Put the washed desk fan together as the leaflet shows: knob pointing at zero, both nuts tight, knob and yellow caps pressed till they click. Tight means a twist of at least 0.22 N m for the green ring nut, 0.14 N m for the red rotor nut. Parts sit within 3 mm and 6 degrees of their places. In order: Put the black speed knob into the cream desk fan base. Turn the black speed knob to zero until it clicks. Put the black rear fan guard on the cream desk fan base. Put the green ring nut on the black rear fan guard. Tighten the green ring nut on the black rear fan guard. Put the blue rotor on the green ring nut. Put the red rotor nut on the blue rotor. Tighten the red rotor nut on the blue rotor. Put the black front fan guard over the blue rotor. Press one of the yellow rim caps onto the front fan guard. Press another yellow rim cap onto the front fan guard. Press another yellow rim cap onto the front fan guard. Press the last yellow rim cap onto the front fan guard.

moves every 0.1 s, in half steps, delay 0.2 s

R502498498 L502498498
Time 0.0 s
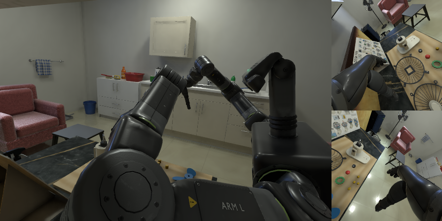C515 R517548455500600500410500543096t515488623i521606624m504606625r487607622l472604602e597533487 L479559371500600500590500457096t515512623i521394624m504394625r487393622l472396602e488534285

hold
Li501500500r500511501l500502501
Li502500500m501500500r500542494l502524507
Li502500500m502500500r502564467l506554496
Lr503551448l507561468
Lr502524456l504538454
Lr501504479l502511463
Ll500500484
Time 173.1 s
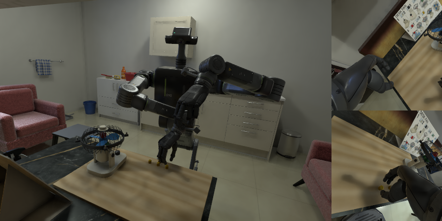C515 R509611432500600500420500440026t515526624i523567625m506567625r490540566l478539560e455540458 L522547388499600500568501573036t515479625i523428625m506428626r490460566l479461559e611519429

L578482467e542498527
L555488478
L529492488
L510494495
hold
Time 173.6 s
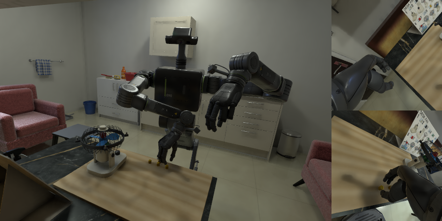C515 R509611432500600500420500440026t515526624i523567625m506567625r490540566l478539560e455540458 L543543379499600500568500573036t515479625i523428625m506428626r490460566l479461559e623519436

hold
hold
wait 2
L496498504
L494498506
hold
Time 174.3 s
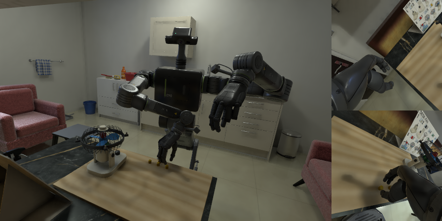C515 R509611432500600500420500440026t515526624i523567625m506567625r490540566l478539560e455540458 L545543378499600500568500573036t515479625i523428625m506428626r490460566l479461559e623519436

hold
hold
R498516502e500524506
R498534502e497546512
R496536504e499548512
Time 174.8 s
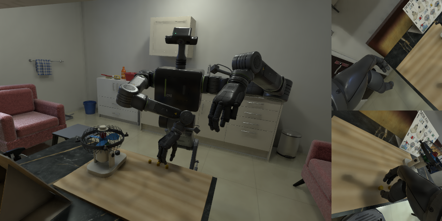C515 R509611432500600500420500440026t515526624i523567625m506567625r490540566l478539560e455540458 L544543378499600500568500573036t515479625i523428625m506428626r490460566l479461559e623519436

R496526502e501534508
R498512502e500518504
hold
hold
Rt500504500i500498500m500498500
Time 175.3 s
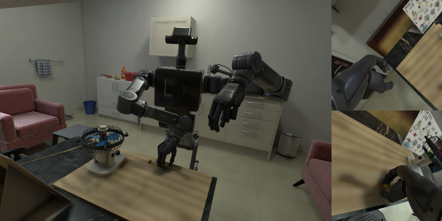C515 R509618433500600500420500440026t515526624i523567625m506567625r490540566l478539560e454549460 L544543378499600500568500573036t515479625i523428625m506428626r490460566l479461559e623519436

Rt500506500i500496500m500496500 L498496502
Ri500496500m500496500
Rt500505500i500496500m500495500
Rt500504500i500496500m500495500
Rt500504500i500496500m500495500
Rt500505500i500495500m500495500
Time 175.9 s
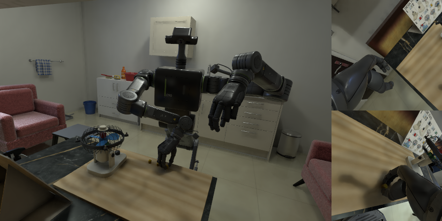C515 R509618433500600500420500440014t515533625i524563625m506562625r490540566l478539560e454549460 L544543378499600500568500573036t515479625i523428625m506428626r490460566l479461559e623519436

Rt499500500i500495500m500501500
Rt500504498i500499499m500499499
Rt501509497i499498499m500496498r500500498l500500498
R500498502t501511497m500495498r500500497l501500497
R500490502i499496499
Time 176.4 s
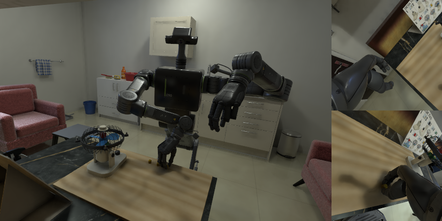C515 R509618433500600500420500440010t515535624i524559625m506560625r490540566l478539560e454549460 L544543378499600500568500573036t515479625i523428625m506428626r490460566l479461559e623519436

R498480502r500500497l501501497e496506504
R496464500i499495498m499495498r500500497e488510507
R492450499l501500498e484504505
R480434493r500500497l500500498e478464493
R465422486t501509497m500495498l500500498e469422488
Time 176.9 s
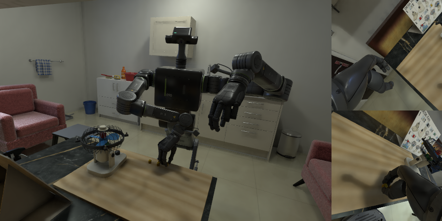C515 R509613432500600500420500440008t515536624i524559625m506559625r490540561l479540555e453550461 L544543378499600500568500573036t515479625i523428625m506428626r490460566l479461559e623519436

R448418477r500501497l500500498e459392491
R438418472l500501498e446406504
R430418471500498500500t500510497r500501498e445410512
R428418469i499495498e443412520
R424416467r500501499l500501499e446424526
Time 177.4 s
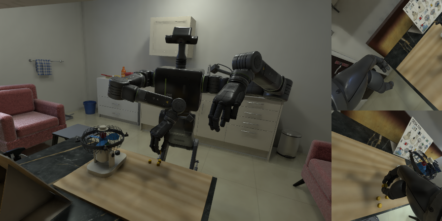C515 R497594427500600500420500440008t516537624i523560625m506559625r490541558l479540552e444532460 L544543378499600500568500573036t515479625i523428625m506428626r490460566l479461559e623519436

R426416467e444440532
R426422469
R426428469t501511496i499494498m500494497r499501499
R426442467
R426458467r500501499
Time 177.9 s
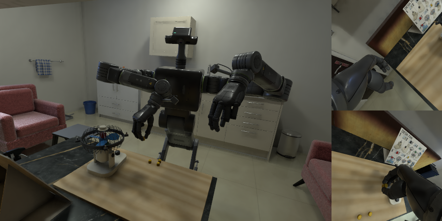C515 R479574418500600500421500439008t515537624i523559625m506559625r490542557l478542551e429514467 L544543378499600500568500573036t515479625i523428625m506428626r490460566l479461559e623519436

R426476469500498500500m500495498
R426492469
R426510469e471506522
R428524469
R434522472
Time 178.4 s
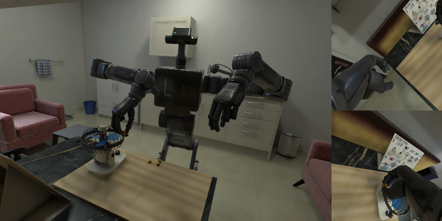C515 R460567409501600501421501438007t516537624i523559625m506559625r490543556l478542551e419511474 L544543378499600500568500573036t515479625i523428625m506428626r490460566l479461559e623519437

R444514478e479526513
R461504485e487516509
R475500492
hold
hold
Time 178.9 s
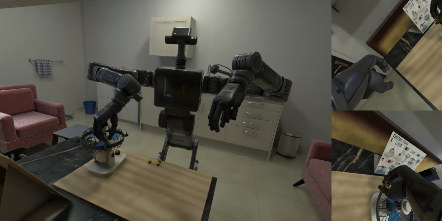C515 R446571403501600501421501438007t516537624i523559625m506559625r490543556l478542551e413515478 L544543378499600500568500573036t515479625i523428625m506428626r490460566l479461559e623519437

hold
hold
R500506504496498502500
R500514506494498504500
R501518508492500507500
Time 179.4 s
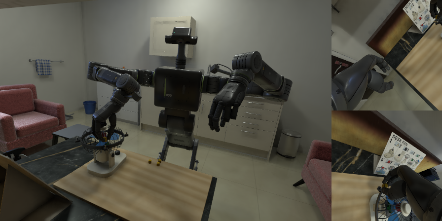C515 R445571403500600500421500438007t516537624i523559625m506559625r490543556l478542551e413515478 L544543378499600500568500573036t515479625i523428625m506428626r490460566l479461559e623519437

R501516508492502507500
R500514506
R498512504
R498508502
R498506502
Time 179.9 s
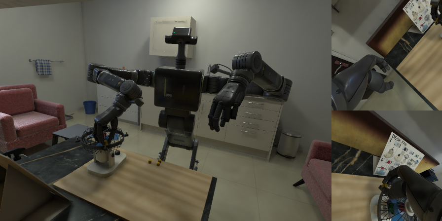C515 R446575403496600495422494438007t516537624i523559625m506559625r490543556l478542551e413517478 L544543378499600500568500573036t515479625i523428625m506428626r490460566l479461559e623519437

hold
hold
Rt499511497
hold
hold
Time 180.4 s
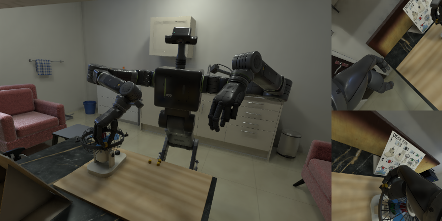C515 R445577403496600495421494438007t516537624i523559625m506559625r490543556l478542551e413518478 L544543378499600500568500573036t515479625i523428625m506428626r490460566l479461559e623519437

R498502502t501519493i499491497m499491496r499500501
R498508502t503528487i498486495m499486493
R498512502
R498514502t503528487i497486495m500486493r500501500
R498514502t503527487r500501499
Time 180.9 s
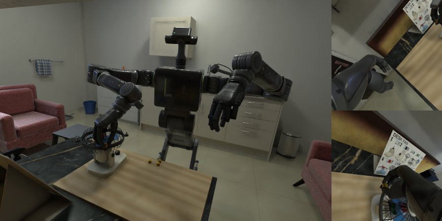C515 R445578403496600495422494438005t515538624i524558625m506558625r490542557l478542551e413519478 L544543378499600500568500573036t515479625i523428625m506428626r490460566l479461559e623519437

R498516502
hold
hold
R500508502
R500504502
R500500502
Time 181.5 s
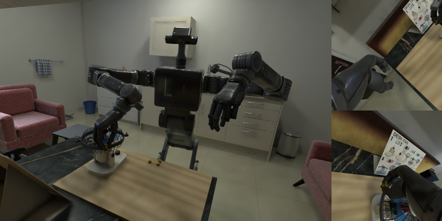C515 R445579404495600494421493439005t515538624i524558625m507558624r490543556l478542551e413520478 L544543378499600500568500573036t515479625i523428625m506428626r490460566l479461559e623519436

R500496502
R500494502
hold
hold
R500496502500498500500t502514495i498493497m499492497
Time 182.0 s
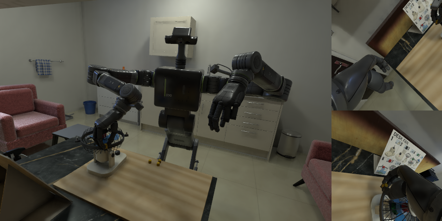C515 R445579404496600495421494438005t515538624i524558625m507558625r490543556l478542551e413520478 L544543378499600500568500573036t515479625i523428625m506428626r490460566l479461559e623519436

R500496502500496500500t500499500i500499500m500499500
Ri500501500m500501500
R498496502500496498500t500499500i500501500m500502500
R500494502t500499500i500502500m500502500
R500488502t500498500i500503500m500503500
